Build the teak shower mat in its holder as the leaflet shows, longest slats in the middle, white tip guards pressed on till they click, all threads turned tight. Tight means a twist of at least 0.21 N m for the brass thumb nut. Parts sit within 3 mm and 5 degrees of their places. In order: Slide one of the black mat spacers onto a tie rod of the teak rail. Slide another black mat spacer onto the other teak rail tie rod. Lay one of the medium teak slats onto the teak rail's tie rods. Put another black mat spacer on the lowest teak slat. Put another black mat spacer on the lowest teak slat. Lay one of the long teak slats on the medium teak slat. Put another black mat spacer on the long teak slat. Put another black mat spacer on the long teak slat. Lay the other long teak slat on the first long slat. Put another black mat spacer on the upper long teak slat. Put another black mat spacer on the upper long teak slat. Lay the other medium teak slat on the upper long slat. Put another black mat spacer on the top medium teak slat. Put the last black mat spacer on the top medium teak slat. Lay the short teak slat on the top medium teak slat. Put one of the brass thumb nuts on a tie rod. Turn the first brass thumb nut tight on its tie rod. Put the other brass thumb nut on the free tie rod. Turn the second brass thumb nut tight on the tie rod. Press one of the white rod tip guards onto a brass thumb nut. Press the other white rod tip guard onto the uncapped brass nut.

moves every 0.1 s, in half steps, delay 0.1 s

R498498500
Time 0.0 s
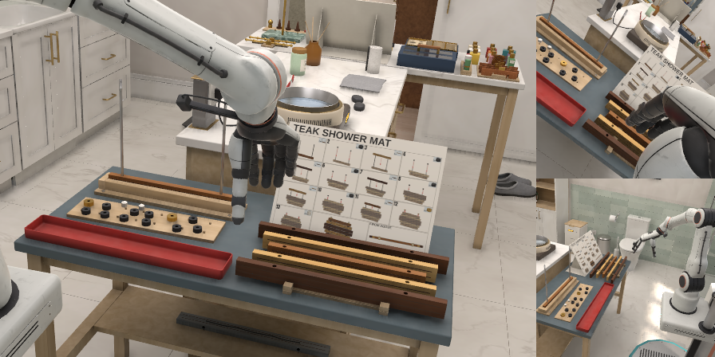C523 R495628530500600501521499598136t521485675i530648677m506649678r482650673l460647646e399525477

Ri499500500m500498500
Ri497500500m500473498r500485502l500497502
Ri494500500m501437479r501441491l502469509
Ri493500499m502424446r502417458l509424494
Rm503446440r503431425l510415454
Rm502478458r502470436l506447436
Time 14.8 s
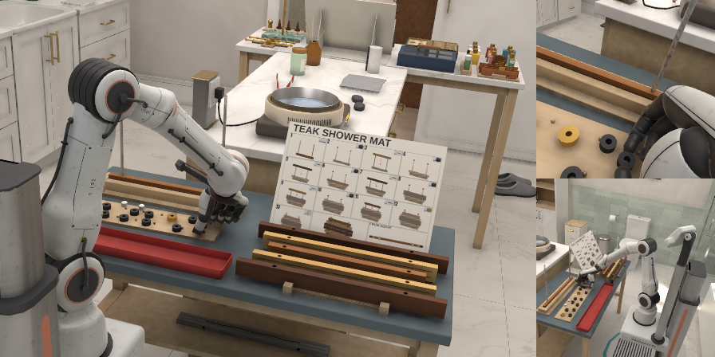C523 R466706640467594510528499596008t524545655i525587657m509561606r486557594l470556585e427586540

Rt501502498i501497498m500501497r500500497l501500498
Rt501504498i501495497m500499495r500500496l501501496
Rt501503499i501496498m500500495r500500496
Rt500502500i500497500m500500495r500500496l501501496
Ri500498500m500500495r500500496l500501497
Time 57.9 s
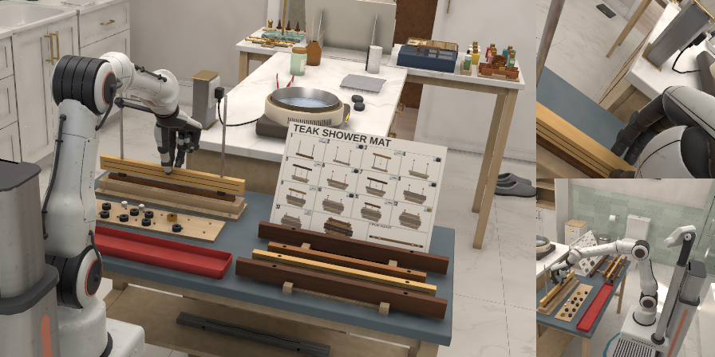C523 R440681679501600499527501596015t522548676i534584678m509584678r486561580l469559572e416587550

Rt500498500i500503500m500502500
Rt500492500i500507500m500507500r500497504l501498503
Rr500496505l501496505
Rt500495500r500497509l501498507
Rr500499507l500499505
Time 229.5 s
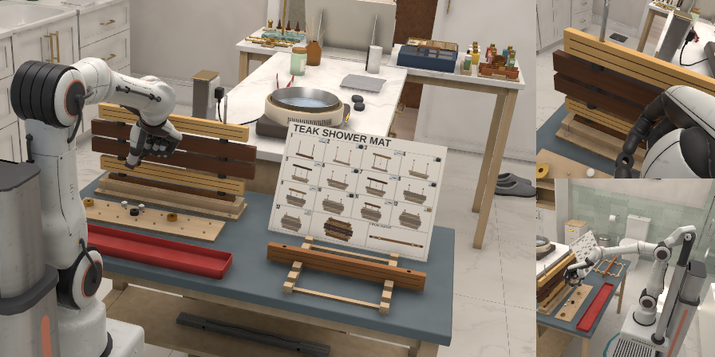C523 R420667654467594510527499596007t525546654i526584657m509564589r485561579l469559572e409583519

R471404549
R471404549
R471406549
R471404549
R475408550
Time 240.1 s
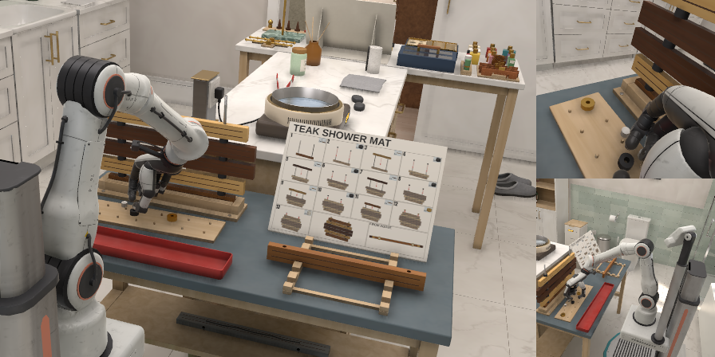C523 R420699647469594488464500593017t524540654i525594657m509562605r486557593l469556585e420586544

R496528518
R497528512
R499524504
R500512500
hold
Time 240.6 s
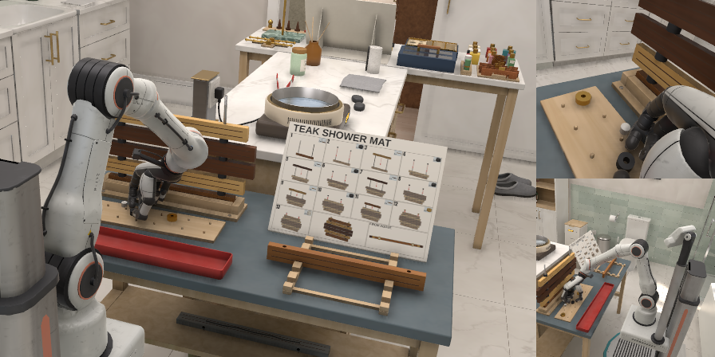C523 R419706651468594488463500593017t524540654i525594657m509562605r486557593l469556585e423589552

hold
Rt500502500i500497499
Rt500505500i500494499
Ri500495500
Ri501495500
Ri501495500
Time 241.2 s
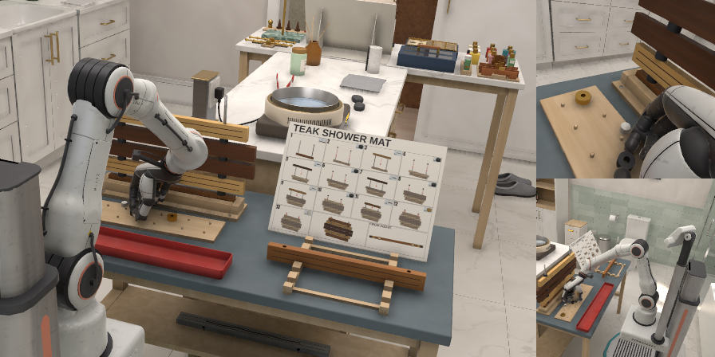C523 R419706651468594488464499593011t524544654i525589656m509562605r486557593l469556585e423589552

Rt500502500i501495500
Rt500499500i499500500
Rt500500499i500499499l501500499
Rt500503499i500497498m500500496r500501497l501500497
Rt501505498i501495497r500500496l501501496
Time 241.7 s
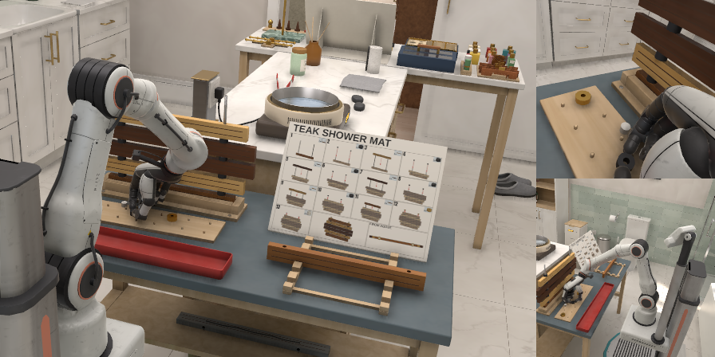C523 R419706651468594488464499593009t524544654i525586657m509562605r486557593l470556585e423589552

Ri501496498m500500495r500500496
Rt501506498i501495498m500500495r500500496l501501496
Rr500501496
Rm500500496r500501496l501501497
Rm500500496r500501496l500501497
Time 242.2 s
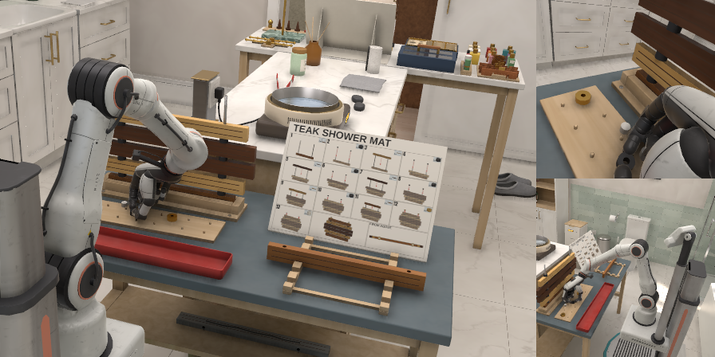C523 R419706651468594488464499593006t525546654i526584656m509562597r486557587l470557579e423589552

R500496498i501494499m500500496r500501496l500501497
R500484498m500500496r500501496l500501497
R500468498m500501496l500501497
R506454499500502500500r499502498
R515446499500504500500
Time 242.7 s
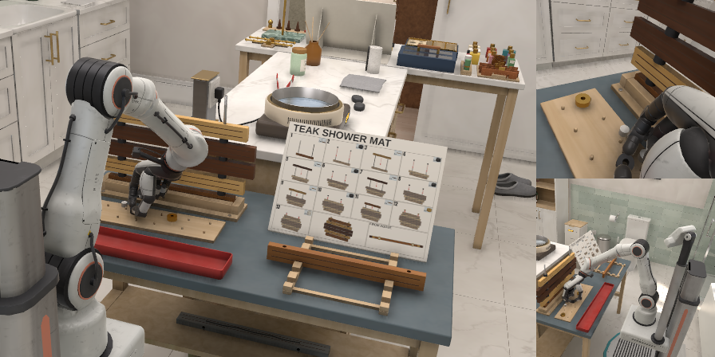C523 R419703651468594488464499593006t525546654i526584657m509562591r486558581l469559574e422588550

R531436499500510500500
R546426498500514500500m500501499r500502499l500500499
R558420498500518500500
R562416499500520500500
R562416497498520500500
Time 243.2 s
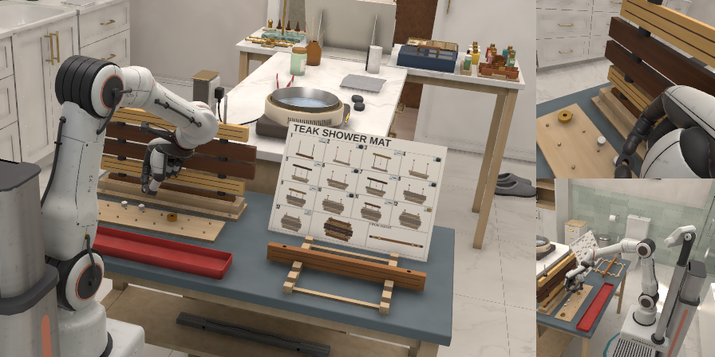C523 R428685651467594492474499597007t525546654i526584657m509564589r486561580l469559572e420585541

R562416497498518500500
R562416499498518500500
R564416499500520500500
R562416499500520500500
R562414497498520500500
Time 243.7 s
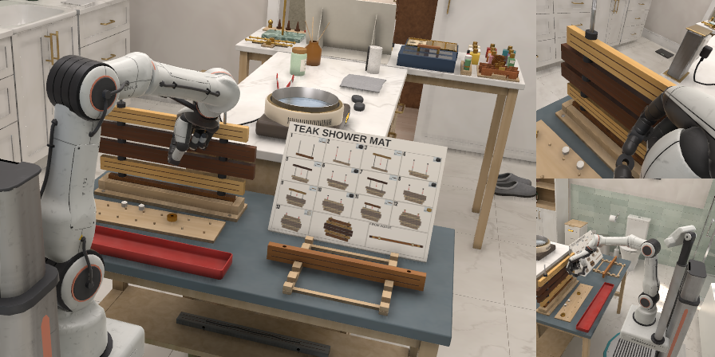C523 R445662651466594499493499600007t525546654i526584657m509564589r486561580l469559572e419584535

R562414499498520498500
R562416499500520498500
R562416499500520500500
R562416499498520500500
R560420505498518500500
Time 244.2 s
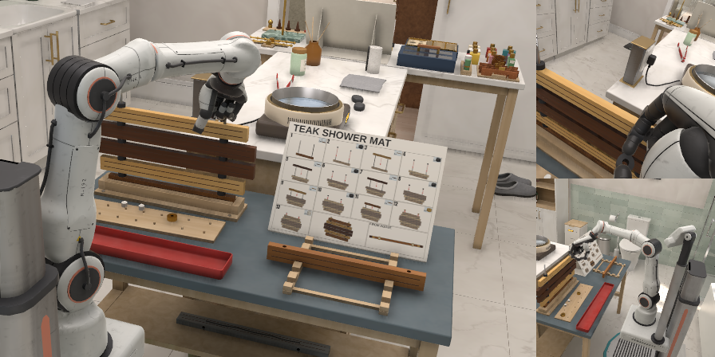C523 R462639651466594505512499599007t525546654i526584657m509564589r486561580l469559572e420584534

R558428515500516500500
R547448529500512498500
R538466541500510498500
R528482551
R521492554500502500500
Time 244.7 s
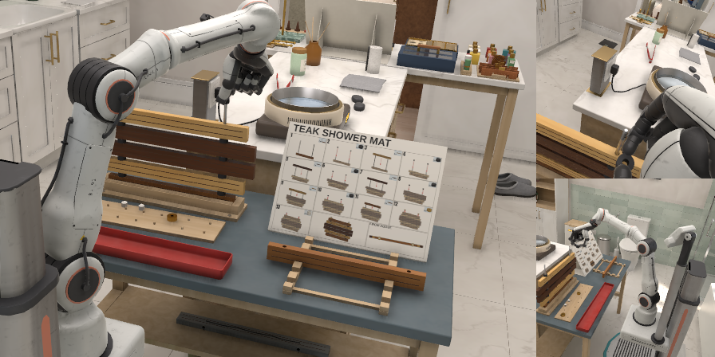C523 R476623656468594509526500597007t525546654i526584657m509564589r486561580l469559572e427587541

R514498548
R508502537
R504500519
hold
hold
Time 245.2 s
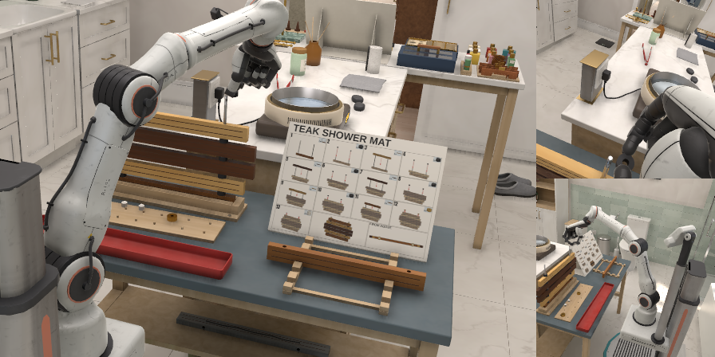C523 R481622667467594508526501596007t525546654i526584657m509564589r486561580l469559572e435592552

hold
hold
R496498501
R494498501498500500500
R494498501496500501500
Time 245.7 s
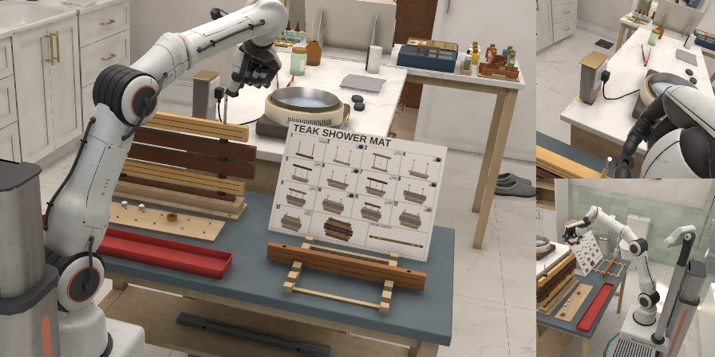C523 R480622668468594509527500596007t525546654i526584657m509564589r486561580l469559572e435591551

R494498501
R494500501496500501500
R494498501
R493498503496500501500
R494498501
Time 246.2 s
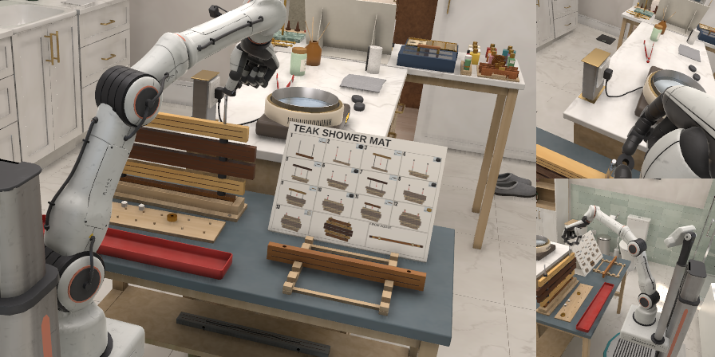C523 R479622668467594506527503596007t525546654i526584657m509564589r486561580l469559572e435592553

R491498502496500499500t500505499i501494497
R494498501496500499500
R494498501496500501500
R494498501
R494498501498500502500
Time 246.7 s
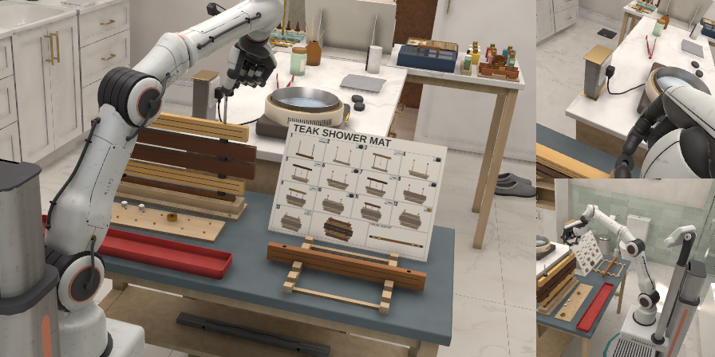C523 R477622669466594502527507596007t525546655i526583657m509564589r486561580l469559572e436594556

R494498501496500501500
R493500503496500501500
R494502501
R496506499498500500500
R498508498
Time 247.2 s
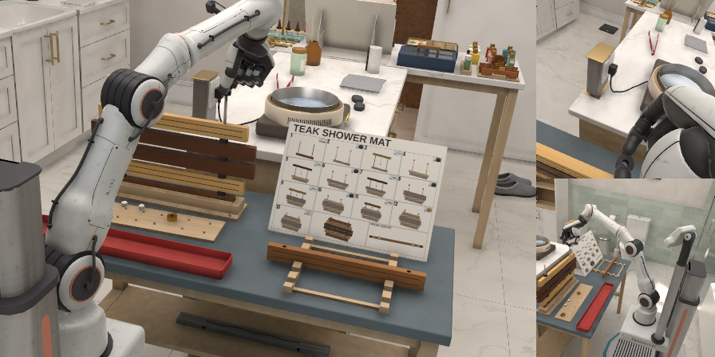C523 R476623670465594500527510596007t525546655i526583657m509564589r486561580l469559572e437595558

R498510498
R500508498
R500508498
R500510498
R498510498
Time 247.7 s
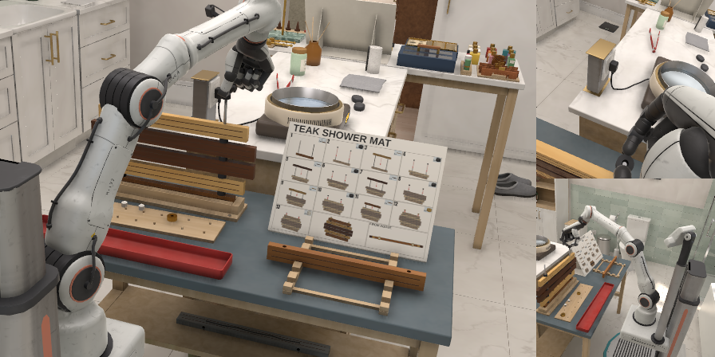C523 R476625670466594499527511596007t525546655i526583657m509564589r486561580l469559572e436594557

R498508498
R498506498
R498508498
R500510498
R500510498
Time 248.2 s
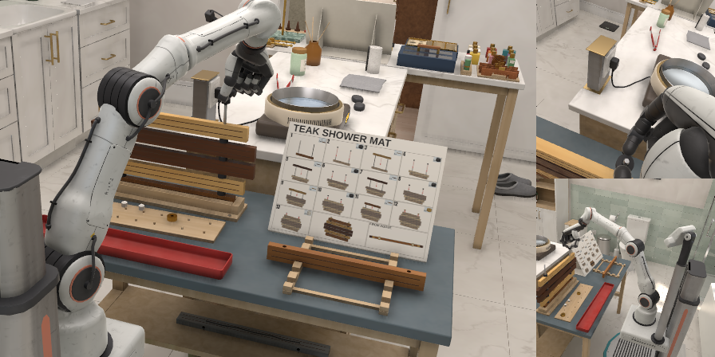C523 R476628670465594499527511596007t525546655i526583657m509564589r486561580l469559572e435594556

R500510498
R498508498
R498504498
hold
hold
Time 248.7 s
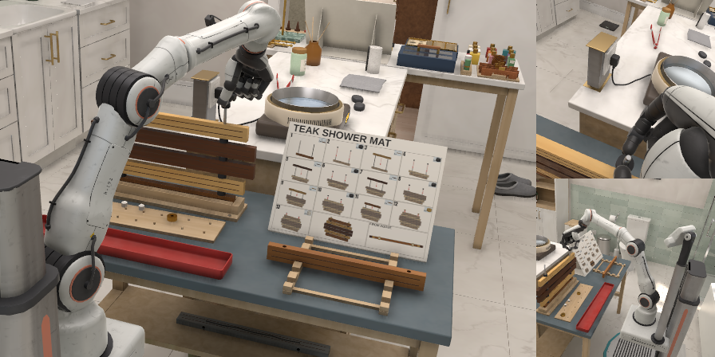C523 R476631670465594499527511596007t525546655i526583657m509564589r486561580l469559572e435593556

hold
R498512500
R498526500
R498540498
R500542498
R500536498
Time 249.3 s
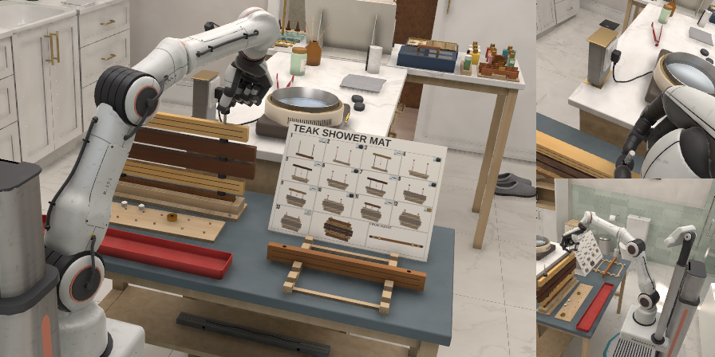C523 R476636670465594499527511596007t525546655i526583657m509564589r486561580l469559572e434593555

R500524498
R498510498
hold
hold
hold
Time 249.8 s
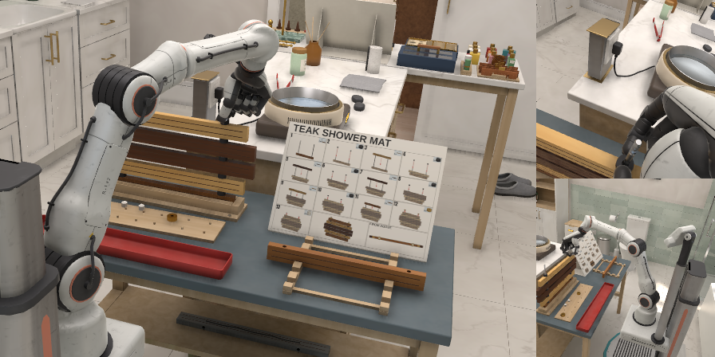C523 R476642670465594499527511596007t525546655i526583657m509564589r486561580l469559572e434592554

Rt500503499i500498499
Rt500500501i500499500
Rt500499500i500501500
Rt500498500i500502500
Rt500497500i500503500
Rt500496500i500503500
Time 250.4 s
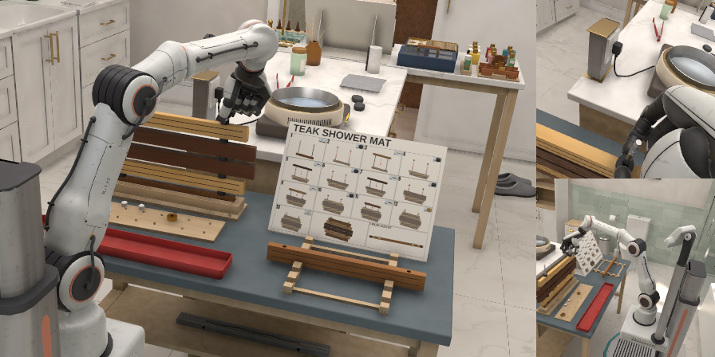C523 R476642670466594499527511596008t524545655i526584657m509564589r486561580l469559572e434592554

Rt500494500i499508500m500498507r500500504l500499502
Rt500497500m500499508r500496508l501497508
R500498498m500499508r500498505l501498505
Rm499500509r500498508l501498508
Rm499499508r500499507l501499506
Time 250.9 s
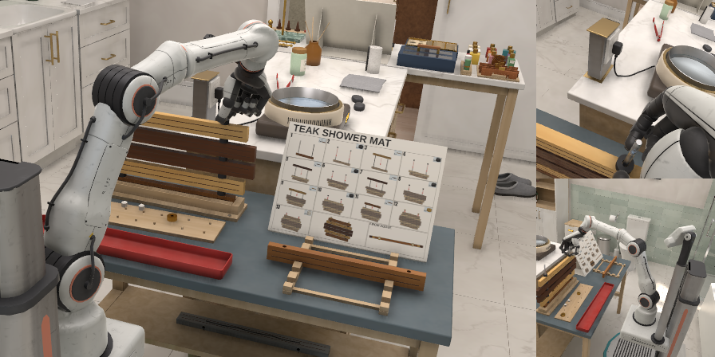C523 R476642670466594499527511596017t524539655i525593657m509563597r486558586l469557578e434592554

hold
R505494495
R516488493t500500499m500500501r500500501
R525480487
R533476481
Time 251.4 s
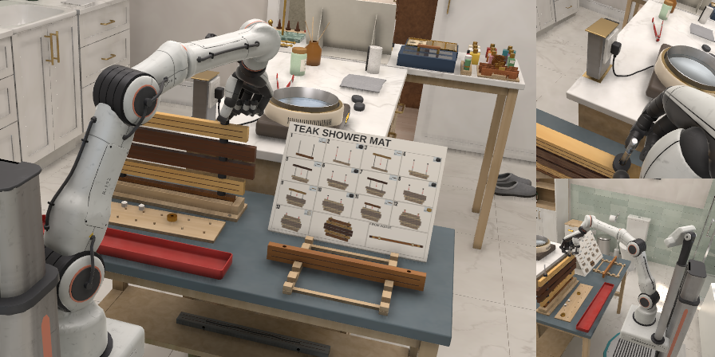C523 R477641669466594499527511596017t524539655i525593657m508561604r486557593l470556584e434593554

R526476467l500500501
R507482448
R490484432
R483486419
R490488412499498496500
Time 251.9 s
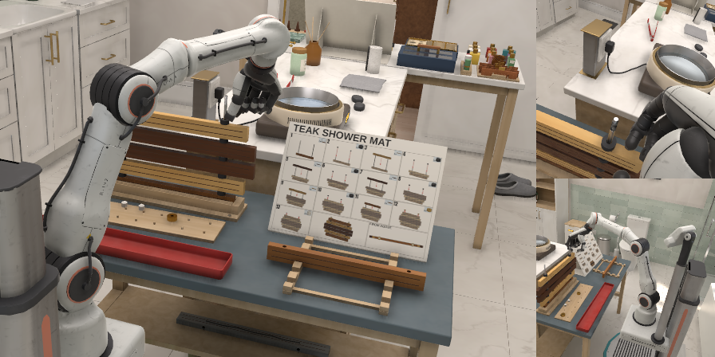C523 R481636658466594500527510596017t524539654i525593657m508561605r486557594l469556585e433590548

R505492413500498492500
R519494422498498489500
R531496431497498485500
R534496446497498485500
R529498461499500487500
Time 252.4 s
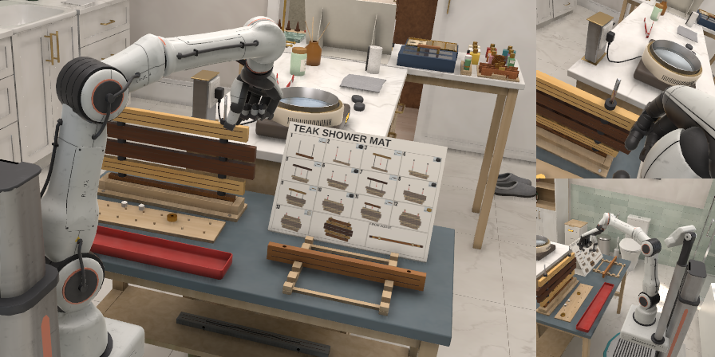C523 R484635637474596500527507596017t524539654i525593657m508561605r486557594l469556585e422584533

R517500477
R506500489
R500500498498498498500
hold
hold
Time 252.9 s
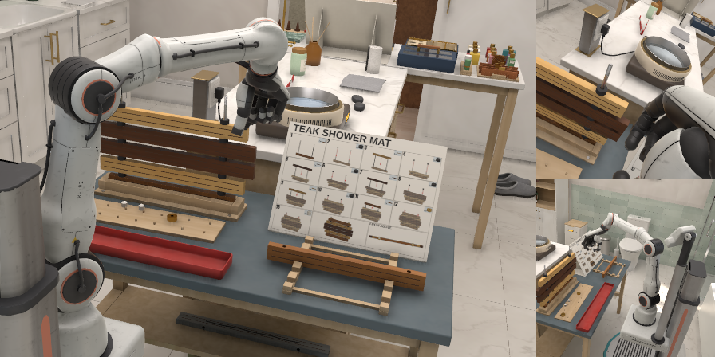C523 R488635632479598500528506596017t524539654i525593657m508561605r486557594l469556585e421584531

hold
hold
Rt500497505i499505506m500500506
Rt500482518i497523519m499503528
Rt501463522i505542521m498531559
Rt501455514i508543511m497577562
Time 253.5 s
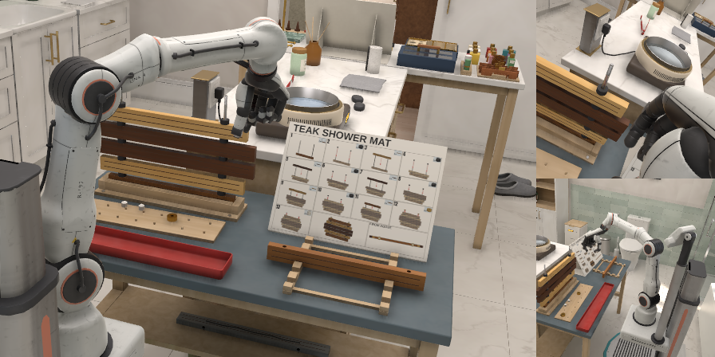C523 R488635632480598500527506596037t524528668i522611673m508562625r486557594l469556585e421584531

Rt498466503i508524501m499573539
Rt497483499i506512498m503551512
Rt497493498m503522500
hold
hold
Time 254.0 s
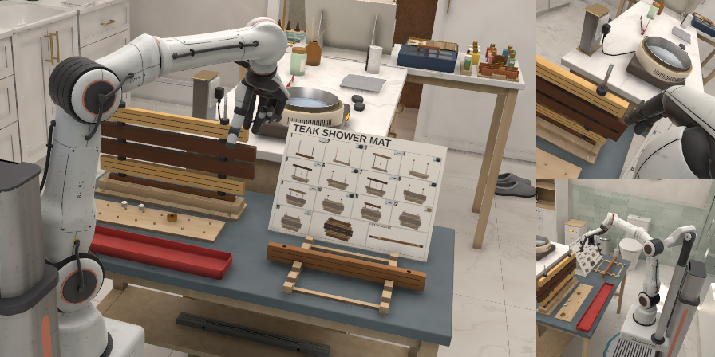C523 R488635632480598500527506596136t522485675i534649677m509647678r486557594l469556585e421584531

hold
R510506492t500508502i500492501m500494500
R524516483500500498500t500514502i500486501m500488500
R540528474501500496500t500514501i500487500m500487500
R552538466501500496500t500508500i500489500m500487500
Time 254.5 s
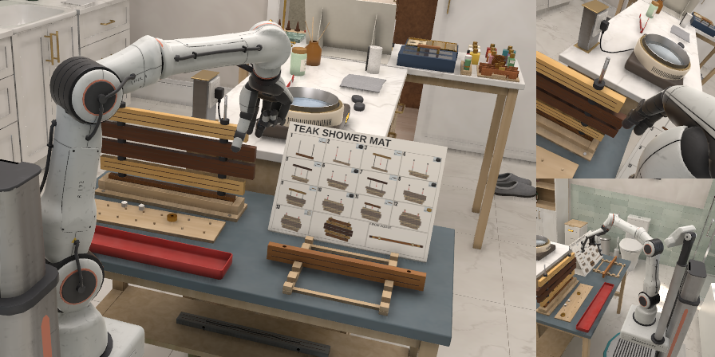C523 R492637630481598500527506596123t521494677i534637678m509640678r486557594l469556585e421584531

R562548458499500494500i500488500m500487500
R569552456500500492500i500487500m500488500
R571554454499500494500t500486498i500488500m500488500
R571552454499500494500i500488500m500488500
R569552454500500492500i500488500m500488500
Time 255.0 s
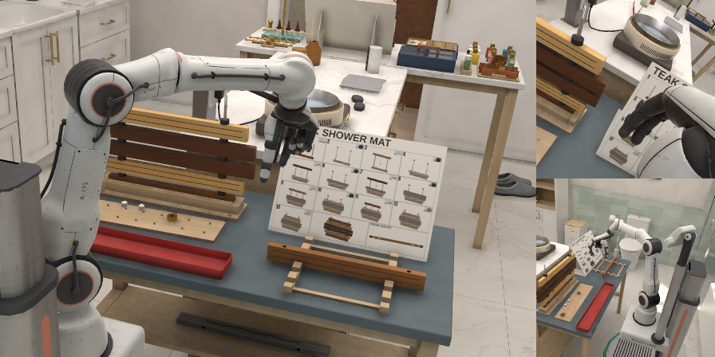C523 R510651618486599500527504596106t521492677i534618678m508620678r486557594l469556585e426585532

R569552456500500490500i500488500m500488500
R571554454500500492500i500488500m500488500
R571552454500500492500i500488500m500488500
R569552456500500492500i500488500m500488500
R569552456500500492500i500488500m501488500
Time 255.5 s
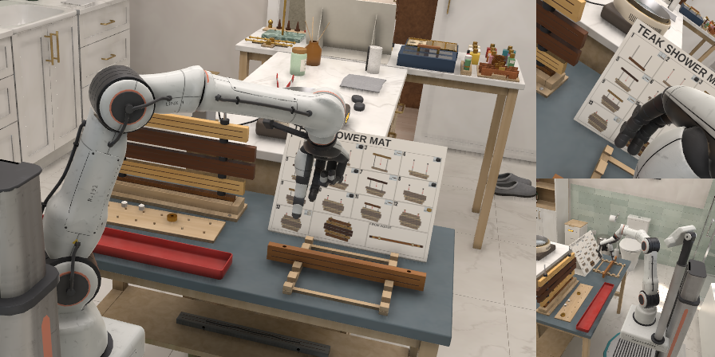C523 R530666606493600500527502596090t522488676i534598678m508601678r486557594l469556585e436587533

R569552456502500492500i500495500m501490500
R569550456502500492500i500496500m500495500
R565548457500502492500t500503501m499500500
R557542463500502492500t500508502i499496499m500500499r500500498l501500498
R542530474t500505500i500499500m500499500r500499500l501500500
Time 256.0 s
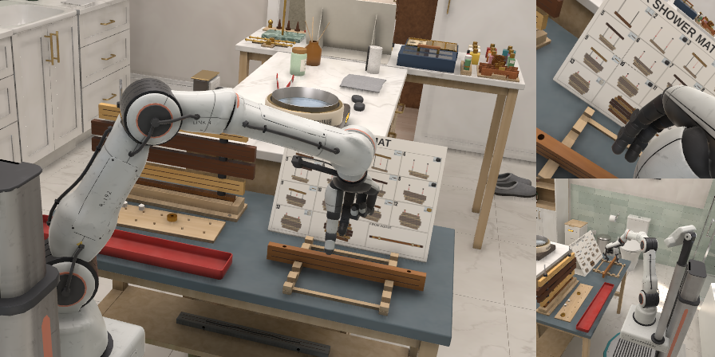C523 R549680594498600500528500596079t522489677i534589678m509590678r486557594l469556585e448592533

R529520482499500494500t500508499r500500501
R512510490t500507499r500500501l500500501
R501500496500500498500t500510499m500499500
Rt500512500
Rt499513500
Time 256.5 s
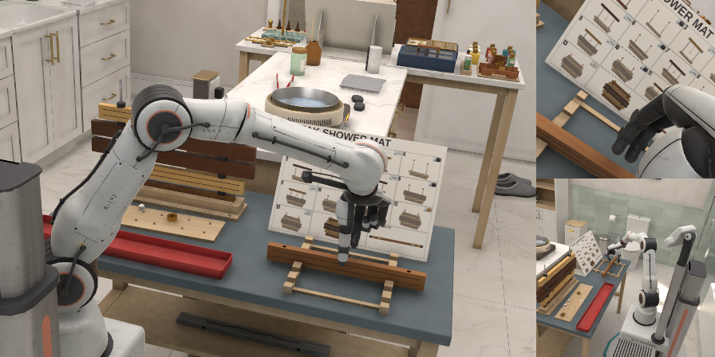C523 R555684590501600501527499596063t522504677i534588678m509589678r486557594l470556585e453595532

R498498502t499515500
Rt500516500
R498498502t500517500
R496498501t500516500
Rt500514500
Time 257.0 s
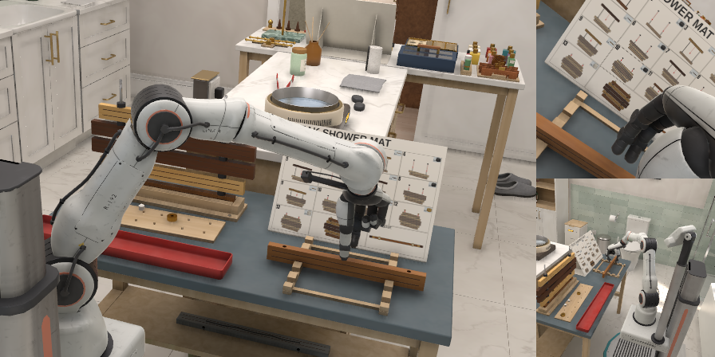C523 R555684591501600500527499596039t521528677i534588678m509588678r486557594l470556585e453595532

Rt500513500
Rt500502500i500499500m500499500
Rt500504499i499497499m500497499r500500497l500500498
R499506504t500504500i500501500m500501500r499500500l501500500
R500520508t500507499i500499500m500499500r499500500l500500499
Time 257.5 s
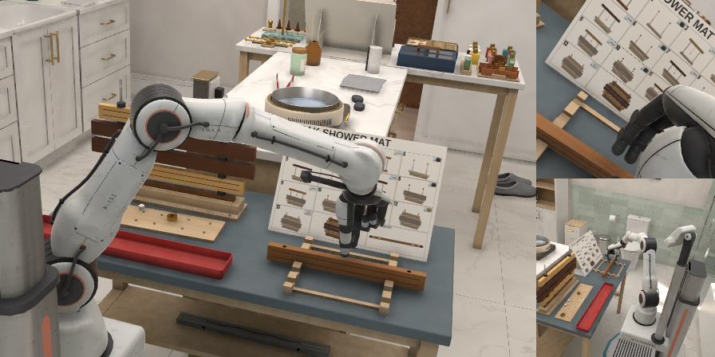C523 R554684591501600500527499596025t521541676i533586678m509587677r486557592l470556584e453594532

R500530508t500501500i500502500m500502500r500500502l500500501
R501530506t500501500i500501500m500501500
R499528504
R500526502
R498524500
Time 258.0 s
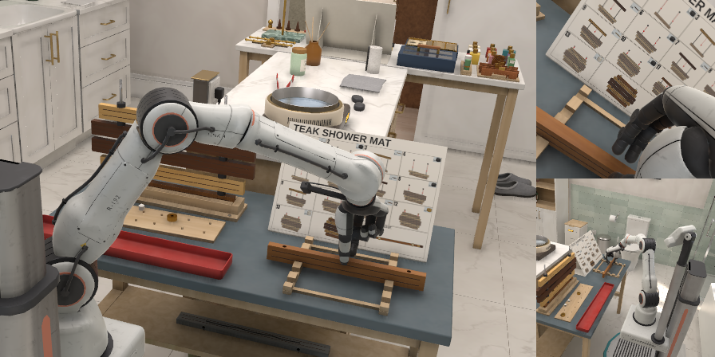C523 R555692593501600500527500596022t521545676i534588678m509588677r486557594l469556585e456596534

R498522500
R498516500
hold
hold
Rt500502500i500497500m500498500
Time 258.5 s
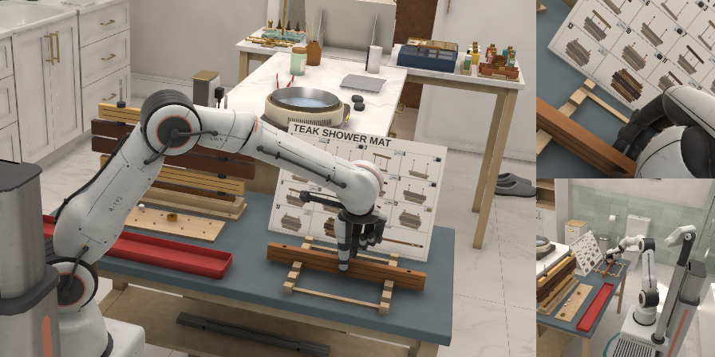C523 R555696593501600500527499596022t522545676i534588678m509588677r486557594l469556585e457597534

R498498500t500504500i500495500m500496500
Ri500495500
Rt500504500i500500499m500496500
Rt500504499i499497499m500499500r500500499
Rt501517494i498490497m500493497r500501496l501500497
